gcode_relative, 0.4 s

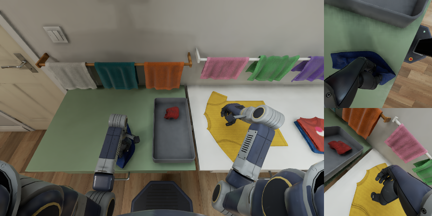R 443 -325 972, 0 0 -100, 100 9 0, 37, tips 15 21 124, 21 73 125, 4 73 125, -13 73 122, -28 76 109. L 300 223 837, -66 42 -63, -53 33 78, 0, tips 21 -49 120, 23 -62 127, 5 -50 123, -13 -49 122, -28 -51 109. Base. Head 0 55. Camera 105 -1 1559, 57 0 -82, 0 -100 0

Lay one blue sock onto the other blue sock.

T1 G91 G1 X0.0 Y0.0 Z0.0 A0.0 B0.0 C0.0 S37.1
T2 G91 G1 X1.0 Y-0.4 Z-3.0 A0.3 B0.5 C0.0 S0.0
